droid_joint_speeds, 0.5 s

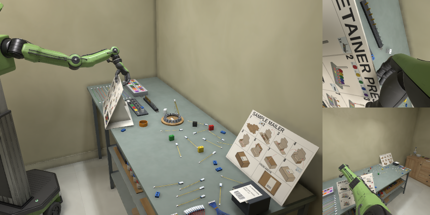R joints 50 51 40 -94 -11, 397 -690 248, -70 -7 -71, 55 -68 -49, 47, tips 15 16 124, 21 77 126, 4 78 125, -12 78 121. Torso joints 786. Base. Camera -1360 -1561 913, 87 28 -41, 30 -95 -1

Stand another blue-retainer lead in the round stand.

[0.14, -0.01, 0.09, 0.00, -0.07, 0.51, 0.000, 0.000, 0.000, 0.000, 0.000, 0.000, 0.000, 0.000, 0.000, 0.000, 0.000, 0.000, 0.000, 0.000, 0.000, 0.000]
